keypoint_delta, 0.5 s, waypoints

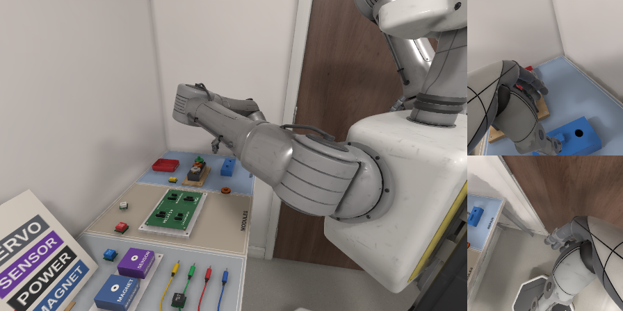R 556 146 692, -64 67 -39, 7 55 83, 104, tips 9 -10 133, 25 112 135, 7 113 135, -11 113 131. L -21 425 930, -10 94 34, 97 17 -19, 75, tips 11 -7 134, 24 -98 135, 6 -97 135, -11 -97 131. Base. Camera 534, 1 44 90, 100 -3 0

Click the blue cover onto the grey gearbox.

R500499499500503501500501502t500500500i500500500m500500500r500500500 L514527497500499513491494508t500502500i500501500m500501500r500500500 B500500499
